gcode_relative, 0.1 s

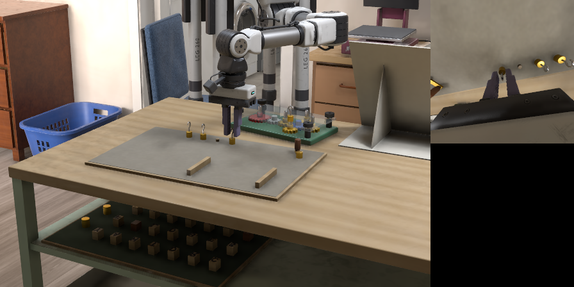R 723 -351 44, 0 -1 -100, -74 -67 1, 16. Base. Camera 2339 -992 604, -89 33 -32, 35 94 -1

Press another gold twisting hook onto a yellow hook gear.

G91 G1 X0.2 Y0.0 Z-1.0 A0.0 B0.0 C0.0 S0.4
